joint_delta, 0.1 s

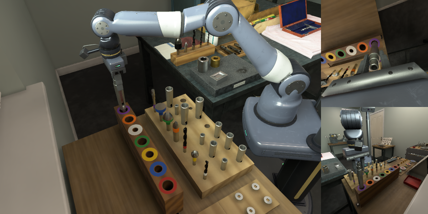R joints -9 53 31 0 94 -26, 668 102 1033, 1 1 -100, 58 -81 0, 32. Torso joints 460. Base. Camera 387 722 1506, 15 -73 -67, -99 -15 -6

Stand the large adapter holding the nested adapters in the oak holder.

R500505550500446500489 B500500500
